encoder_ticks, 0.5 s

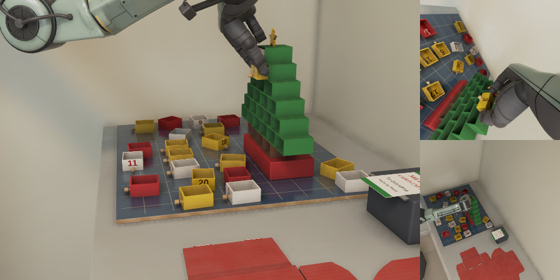R joints 21 39 77 45 -97 -105, 755 -98 232, 50 -2 -86, 5 100 0, 30, tips 19 21 149, 20 87 150, 8 54 75, -13 52 67. Torso joints 723. Base. Camera 460 -938 363, 22 93 -31, 97 -23 -1
2285,2493,2920,2558,944,854,30,19,21,149,20,87,150,8,54,75,-13,52,67,723,0,0,2048

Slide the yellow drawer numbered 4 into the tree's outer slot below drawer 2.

2289,2465,2973,2559,917,865,29,19,23,149,20,89,150,7,53,88,-13,49,78,723,0,0,2048
